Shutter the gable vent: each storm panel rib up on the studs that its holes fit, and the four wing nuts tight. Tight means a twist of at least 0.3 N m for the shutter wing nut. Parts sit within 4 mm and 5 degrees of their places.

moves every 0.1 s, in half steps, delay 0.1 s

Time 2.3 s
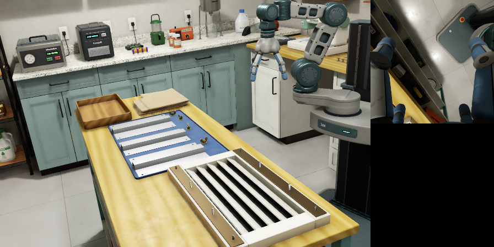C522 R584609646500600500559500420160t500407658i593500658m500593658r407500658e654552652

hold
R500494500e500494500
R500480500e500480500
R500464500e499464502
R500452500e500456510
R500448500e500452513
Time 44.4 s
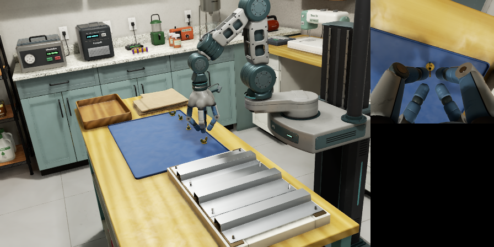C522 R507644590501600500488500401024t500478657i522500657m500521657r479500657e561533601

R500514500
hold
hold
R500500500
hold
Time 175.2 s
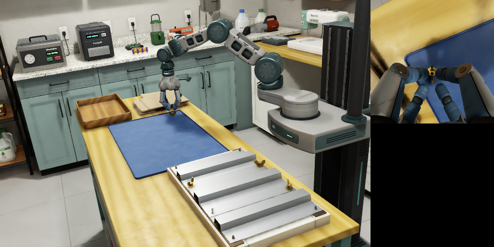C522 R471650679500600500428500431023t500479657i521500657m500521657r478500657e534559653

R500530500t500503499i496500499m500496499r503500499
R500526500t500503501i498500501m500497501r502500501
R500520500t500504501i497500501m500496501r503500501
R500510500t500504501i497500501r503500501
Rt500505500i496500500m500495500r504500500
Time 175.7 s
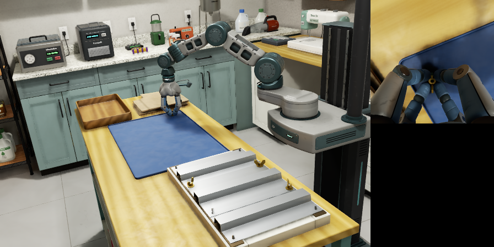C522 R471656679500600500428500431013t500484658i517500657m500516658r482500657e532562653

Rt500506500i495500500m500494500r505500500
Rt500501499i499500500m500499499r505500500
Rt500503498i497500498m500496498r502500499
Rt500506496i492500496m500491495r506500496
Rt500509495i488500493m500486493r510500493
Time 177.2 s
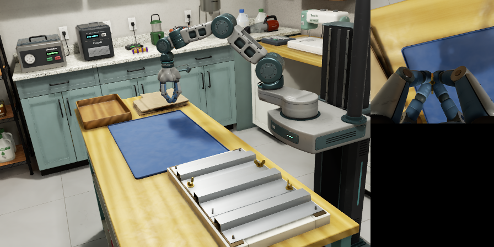C522 R473636670500600500442500418008t500487658i513500657m500514657r486500657e538554649

R519494390500472500500
R519498390498470499500
R515500387498470499500
R517500386498472499500e517484460
R518500387500472500500e515490461
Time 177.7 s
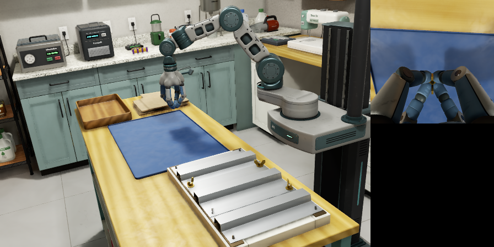C522 R477635641500600500466500406008t500487658i513500657m500514657r486500657e545545636

R519500390500472500500
R517500388498470499500
R515500384498470499500
R517500386498472499500
R517500388500472500500
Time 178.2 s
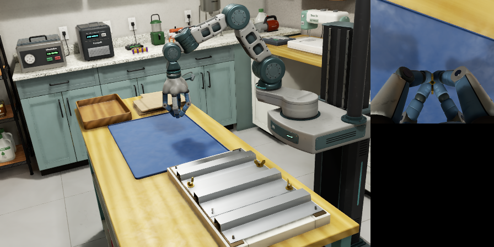C522 R482635611500600500492500400008t500487658i513500657m500514657r486500657e548543625

R517500388500470500500
R517500388498470499500
R517498388498472499500
R517500388500472500500
R518500387500472500500
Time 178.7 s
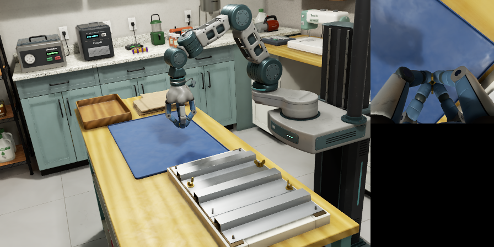C522 R486634582500600500518500402008t500487658i513500657m500514657r486500657e546542613

R518500387498470499500e485512448
R517500388498470499500e487516449
R517500388499472502500
R518500387499472502500
R518500387500472500500
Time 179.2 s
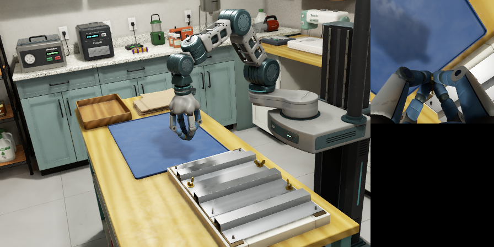C522 R491635552500600500543500410008t500487658i513500657m500514657r486500657e543545598

R516500390500472500500
R514500389499470502500
R518500387497470500500
R518500387498472499500
R517500388500472500500
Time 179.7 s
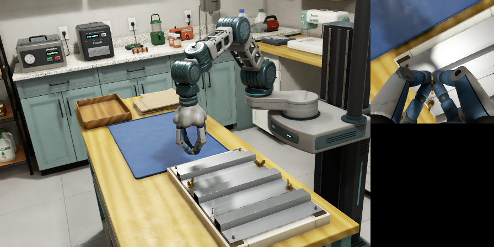C522 R496634523500600500565500424008t500487658i513500657m500514657r486500657e539549579

R517500388499470502500e492534420
R517500388499470502500e495538419
R517500388499472502500
R518500387500472500500
R518500387500472500500
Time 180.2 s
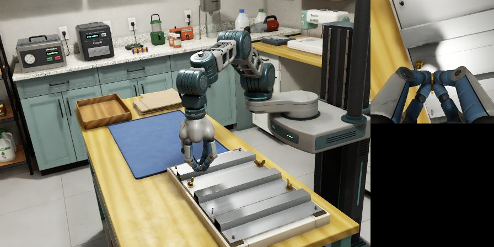C522 R500634493500600500583500444008t500487658i513500657m500514657r486500657e537558557

R516500390499472502500
R516502393499472502500
R516502403499470502500
R515502417499470502500
R512506440499474502500
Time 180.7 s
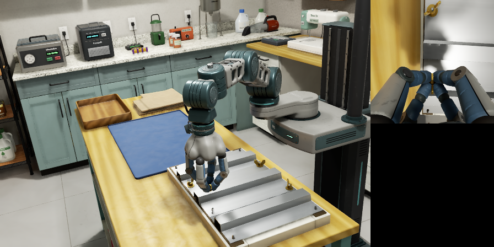C522 R505635466500600500595500468008t500487658i513500657m500514657r486500657e538570531

R506510464500478500500
R501510483500486500500e508506481
R499506494
R501500498499498502500
hold
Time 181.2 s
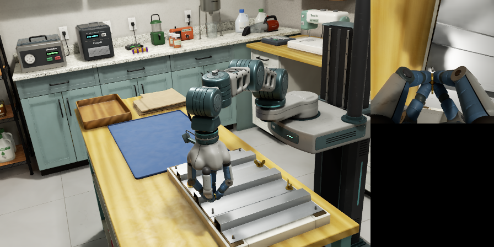C522 R506637459500600500598500481008t500487658i513500657m500514657r486500657e541575521

hold
R499508502
R499516502
R499524502
R500526500
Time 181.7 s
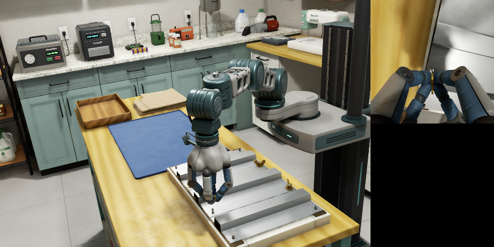C522 R506639459500600500598500481008t500487658i513500657m500514657r486500657e541575522

R500524500i489501494r510501495
R500518500
R500512500
R500510500
R500510500
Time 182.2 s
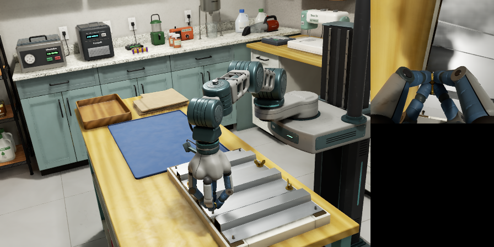C522 R506644459500600500598500481008t500487658i513500657m500514657r486500657e540576522

R500512500
R500516500
R500520500
R500522500
R500524500
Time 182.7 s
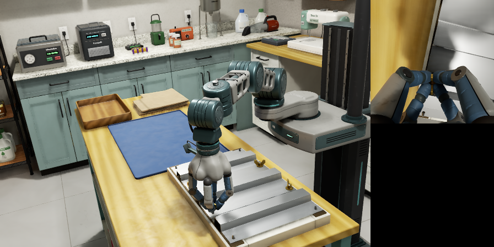C522 R506645459499600499598501481008t500487657i513500656m500514657r486500657e540576522

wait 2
R500508500
R500494500
R500474500
R500458503
R502460501
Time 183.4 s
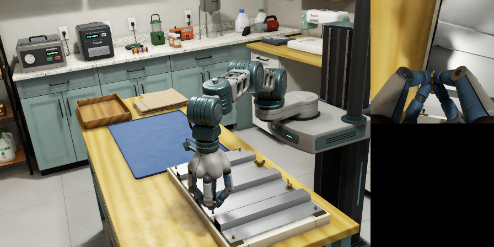C522 R506641459500600500598500481008t500487658i513500657m500514657r486500657e541576522

R500474500
hold
hold
hold
hold
hold
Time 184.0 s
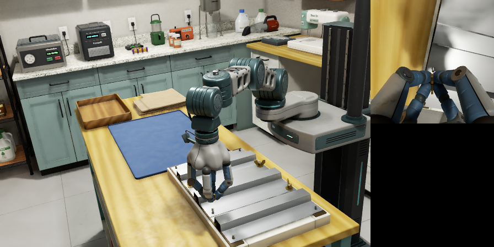C522 R506637459500600500598500481008t500487658i513500657m500514657r486500657e541574522

hold
R502500501
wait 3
R500508500
R502516501
R500522503
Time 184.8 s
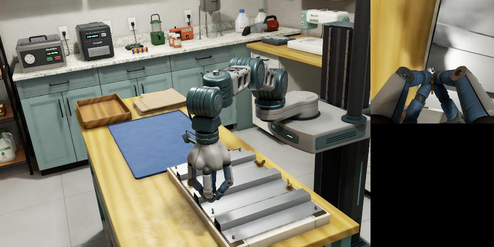C522 R506637459500600500598500481008t500487658i513500657m500514657r486500657e541574522

R499524502
R500522500
R501520498
R500514500i488500494
R499510502e496510505
